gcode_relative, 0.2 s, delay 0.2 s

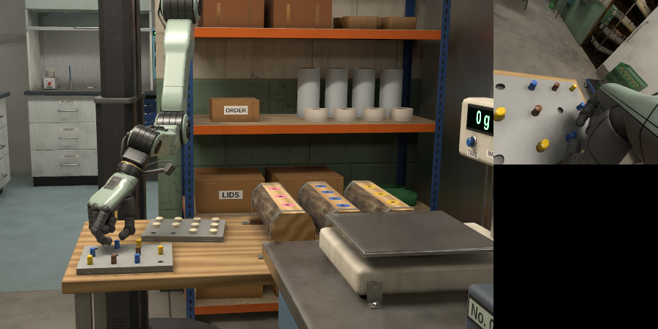R -23 -613 830, 0 0 -100, -61 -79 -1, 12, tips 22 34 129, 23 79 131, 8 52 89, -13 48 80. Base. Camera 294 -2102 1302, 0 98 -18, 100 0 1

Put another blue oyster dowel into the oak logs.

G91 G1 X-0.1 Y-0.4 Z-1.4 A0.0 B0.0 C0.0 S4.5
M100 (index) -0.2 -2.7 -0.2
